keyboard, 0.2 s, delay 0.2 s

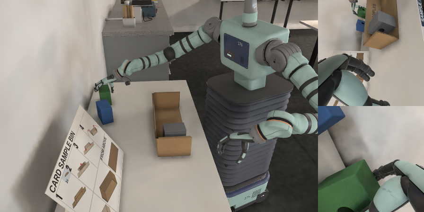R -325 705 1291, -36 92 14, -89 -30 -34, 81, tips 13 -10 103, 18 88 105, 4 89 106. L 244 619 651, -33 91 -27, 75 8 -65, 50, tips 13 -8 104, 18 -70 105, 3 -71 105. Base. Camera 1511, 0 53 85, 100 1 0

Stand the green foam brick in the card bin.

L> x1
